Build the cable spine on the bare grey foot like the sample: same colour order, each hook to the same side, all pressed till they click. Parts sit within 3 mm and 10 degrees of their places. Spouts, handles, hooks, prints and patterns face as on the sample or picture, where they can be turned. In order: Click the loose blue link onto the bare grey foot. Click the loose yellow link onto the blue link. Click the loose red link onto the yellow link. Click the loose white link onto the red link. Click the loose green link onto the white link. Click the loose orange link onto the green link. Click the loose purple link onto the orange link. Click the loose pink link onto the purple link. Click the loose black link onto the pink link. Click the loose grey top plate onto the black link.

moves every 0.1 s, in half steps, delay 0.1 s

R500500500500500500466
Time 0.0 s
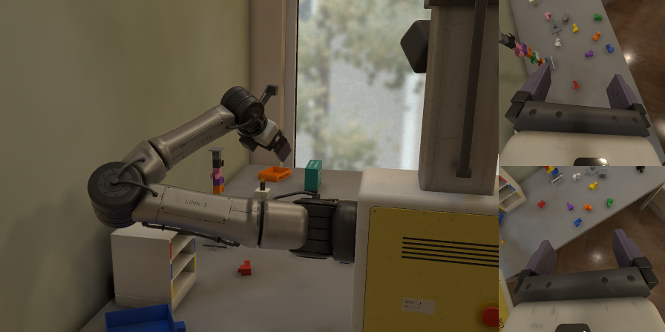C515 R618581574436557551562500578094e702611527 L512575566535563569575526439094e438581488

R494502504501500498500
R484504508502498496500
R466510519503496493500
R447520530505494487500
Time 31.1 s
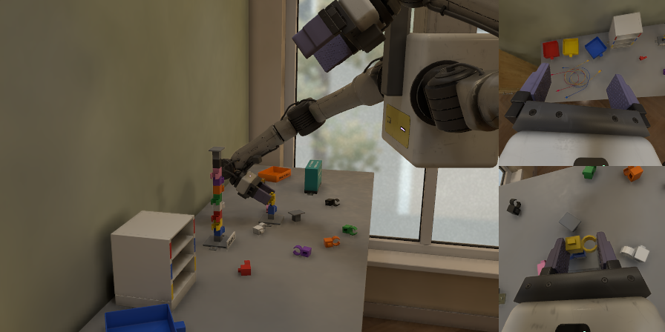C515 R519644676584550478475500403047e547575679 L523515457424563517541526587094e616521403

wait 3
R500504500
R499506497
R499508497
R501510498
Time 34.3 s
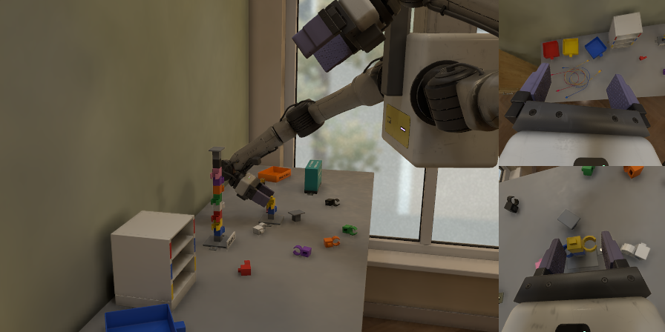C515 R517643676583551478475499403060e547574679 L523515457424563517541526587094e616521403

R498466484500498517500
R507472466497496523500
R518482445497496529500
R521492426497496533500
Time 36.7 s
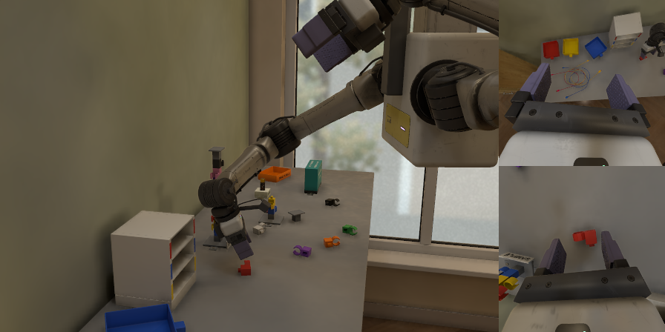C515 R497650579541590512508509401060e523584638 L523515457424563517541526587094e616520403

R495504502500500500500
hold
hold
hold
R500506500
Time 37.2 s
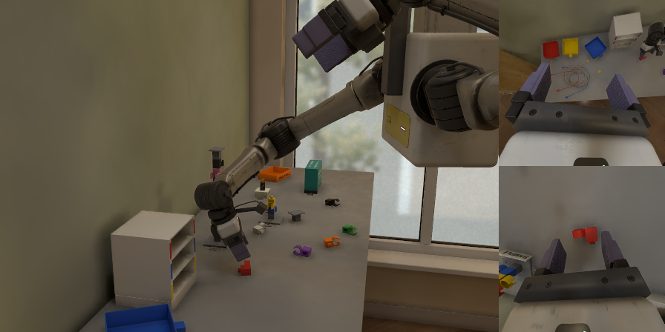C515 R496650580541590512508509401060e523584638 L523515457424563517541526587094e616520403

R500512500
R500524500
R499534502
R499540502
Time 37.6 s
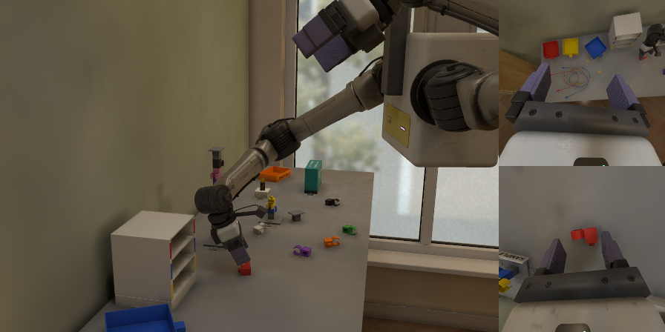C515 R496655580541590512508509401060e523586636 L523515457424563517541526587094e616520403

R500538500500500500492
R500528500
R500516500
R498508499
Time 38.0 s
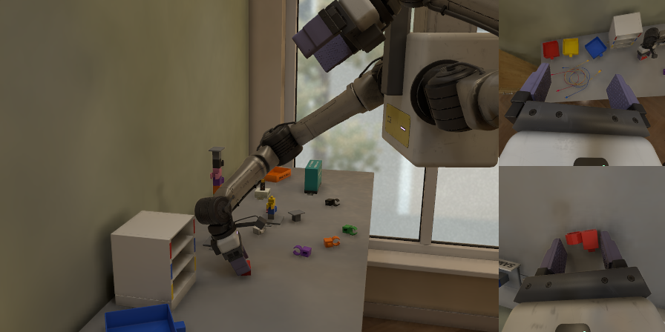C515 R496661580542590512508509401052e524589634 L523515457424563517541526587094e616520403

R500504500500500500492
R500500500
R500500500500500500492
hold
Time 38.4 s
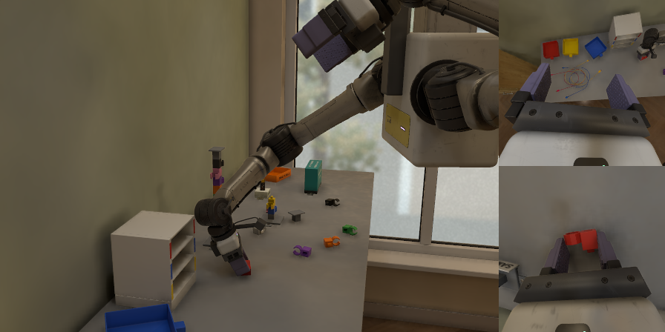C515 R496662580542590512508509401047e524589633 L523515457424563517541526587094e616520403

R500500500500500500492
R500498500
R500492500500502500500
R500484500499504502500
R501470498499506502500
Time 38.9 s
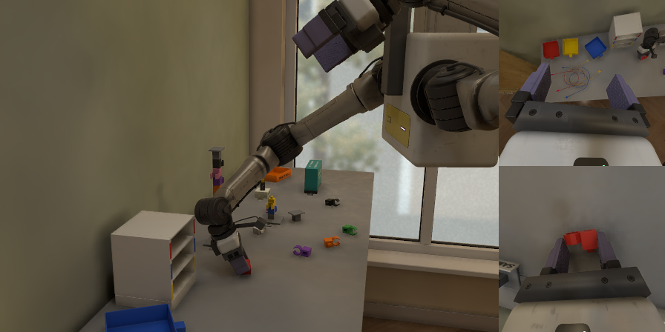C515 R496660580541590511507509401047e524588634 L523515457424563517541526587094e616520403

R504460500499512504500
R510460497500520506500
R516468498500526506500
R523476496501532509500
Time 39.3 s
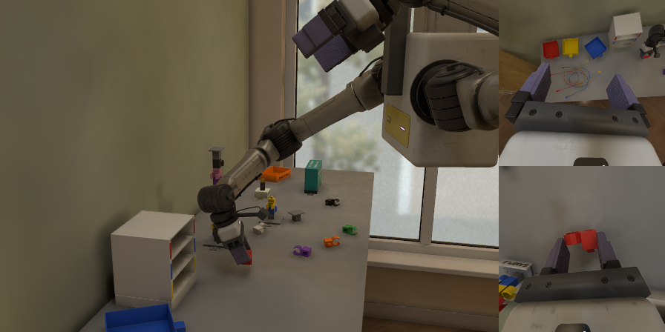C515 R498652579538592505493509401047e525586641 L523515457424563517541526587094e616520403

R525480497500536511500
R527482498503536510500
R529482499504536510500
R530482499506536511500
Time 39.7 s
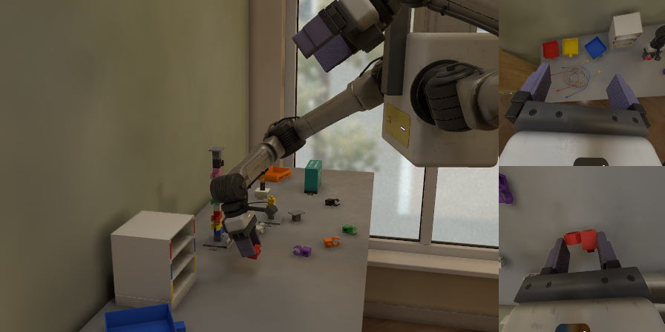C515 R503648579531595498466509406047e529586649 L523515457424563517541526587094e616520403

R529482503507536509500
R530482506510536508500
R531482508510536508500
R533482509512536509500
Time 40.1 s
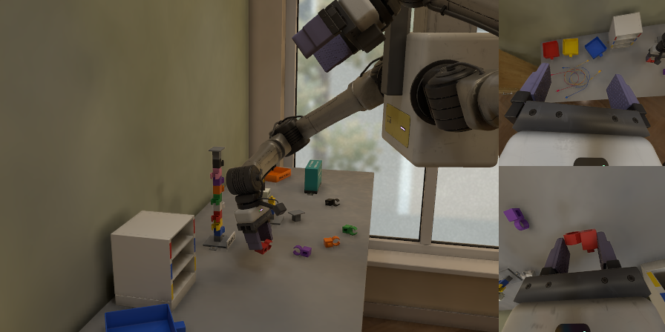C515 R510644580523597497442511419047e533586655 L523515457424563517541526587094e616520403

R534482512514536508500
R533480513515536506500
R534480518515534506500
R535482520517534507500
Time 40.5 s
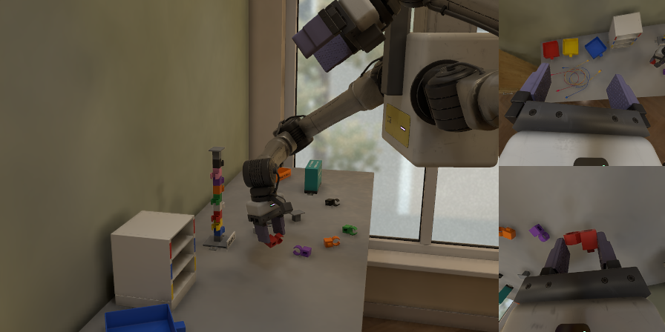C515 R518639583517599502421515441047e536586659 L523515457424563517541526587094e616520403

R534484522517534505500
R535482525518534503500
R534482529518534503500
R535482531520534504500
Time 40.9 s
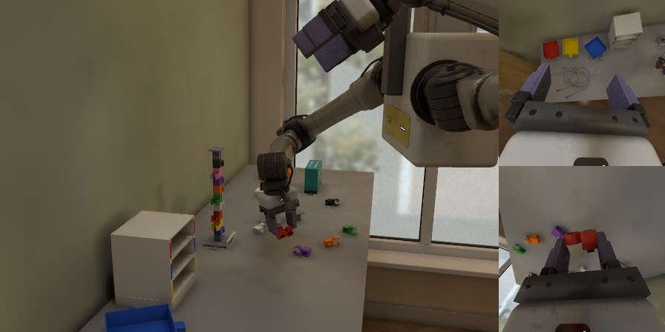C515 R525636588516598510409518462047e538586662 L523515457424563517541526587094e616520403

R533484535521532502500
R533484537521532502500e495476517
R534486539522532500500e485458522
R530484544522532500500e483450521
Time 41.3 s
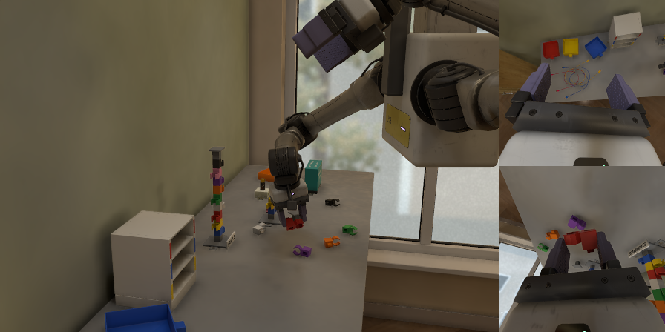C515 R532633596518596521403520488047e538582666 L523515457424563517541526587094e616521403

R530486544522532498500e487452523
R530488549522532498500e493458523
R527488550522532498500e498462525
R526488553521532496500e506464528
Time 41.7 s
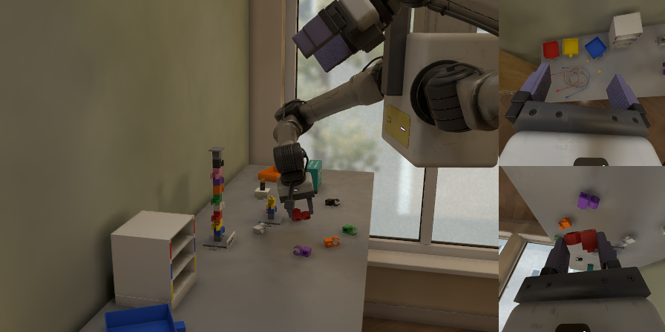C515 R538630606525592532403521515047e537573671 L523515457424563517541526587094e616521403

R523490555521532496500e512468529
R521492556521532496500e512466529
R520492558521532496500e516466530
R517494559522532494500
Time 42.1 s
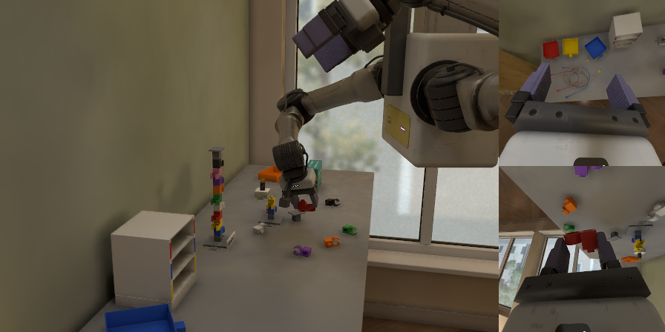C515 R543628618536585538411520541047e540565678 L523515457424563517541526587094e616521403

R515496560520532493500
R510496560520532493500
R508496561520532493500
R505498562519532490500
